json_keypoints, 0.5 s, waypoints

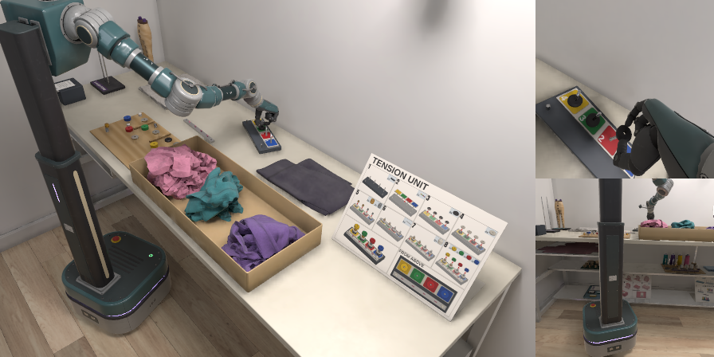R 511 -529 877, -1 0 -100, 88 -48 -1, 14, tips 17 27 106, 18 68 108, 6 45 63, -10 43 56, -22 42 51. Base. Camera -912 -1323 1827, 70 39 -60, 48 -87 0
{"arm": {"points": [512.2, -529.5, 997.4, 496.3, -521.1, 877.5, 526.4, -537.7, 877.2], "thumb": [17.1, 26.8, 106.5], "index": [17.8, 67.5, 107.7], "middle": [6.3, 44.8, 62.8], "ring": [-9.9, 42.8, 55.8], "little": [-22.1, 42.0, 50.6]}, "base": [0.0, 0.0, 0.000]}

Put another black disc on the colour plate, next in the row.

{"arm": {"points": [511.3, -530.6, 990.2, 501.7, -525.6, 870.3, 519.2, -535.3, 870.2], "thumb": [17.8, 35.5, 102.9], "index": [18.3, 59.0, 104.4], "middle": [6.3, 44.9, 62.8], "ring": [-10.0, 43.1, 55.7], "little": [-21.7, 42.0, 50.5]}, "base": [0.0, -0.1, 0.000]}
